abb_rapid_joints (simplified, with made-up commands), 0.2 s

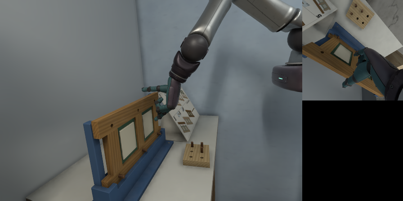R joints -17 53 36 90 95 -46 99, 595 312 243, 95 0 -32, -32 -1 -95, 70, tips 16 -11 123, 15 104 124, 6 43 74, -10 40 66, -22 39 59. Torso joints 820. Base. Camera 367 836 377, 39 -90 -21, -92 -38 -9
MoveAbsJ [-16.8,53.3,35.8,89.6,95.3,-45.7,99.2], v10, fine, tool0;
g_MoveTo 70.1;
Set_thumb [15.5,-11.5,123.3];
Set_index [15.3,104.0,124.2];
Set_middle [5.9,43.4,74.4];
Set_ring [-10.1,40.2,65.9];
Set_little [-21.5,39.0,59.4];
Set_torso [820.3];
Set_base [0.0,0.0,0.0];

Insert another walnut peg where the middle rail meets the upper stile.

MoveAbsJ [-17.3,52.5,34.8,91.8,92.8,-45.8,94.9], v50, fine, tool0;
g_MoveTo 60.5;
Set_thumb [15.5,-3.5,124.3];
Set_index [15.3,96.0,125.2];
Set_middle [5.9,43.3,74.3];
Set_ring [-10.1,40.3,65.8];
Set_little [-21.5,39.1,59.5];
Set_base [0.1,0.0,0.0];
